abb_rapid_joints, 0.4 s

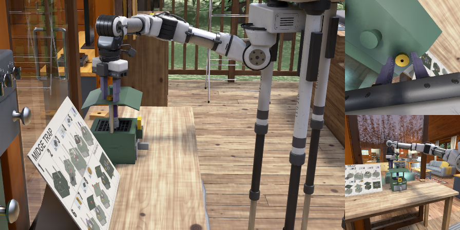R joints 23 105 -86 75 -77 97 13, 815 164 1034, 1 0 -100, -64 77 0, 37. Torso joints 628. Base. Camera 1023 1637 1504, -25 -91 -34, -96 27 1
MoveAbsJ [22.9,104.8,-86.2,75.0,-76.8,97.0,13.4], vmax, fine, tool0;
g_MoveTo 37.0;
Set_torso [627.9];
Set_base [0.0,0.0,0.0];

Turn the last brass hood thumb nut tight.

MoveAbsJ [22.7,102.5,-83.4,74.8,-79.3,99.1,-41.7], vmax, fine, tool0;
Set_base [0.1,0.0,0.0];
